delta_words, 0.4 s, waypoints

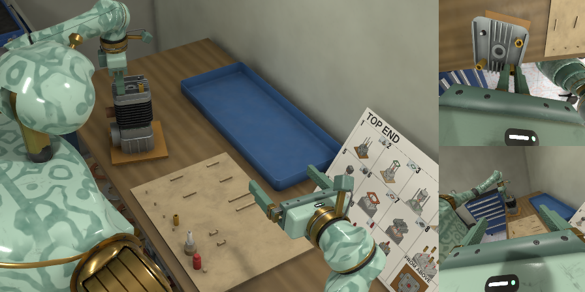R 111 720 770, -44 7 90, 90 9 43, 110. L -268 883 1307, 0 100 0, 19 0 -98, 12. Base. Camera 1109, 0 64 77, 100 1 0

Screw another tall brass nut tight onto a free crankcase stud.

R right 0 L right 0 ccw 2 open 10 B500500500
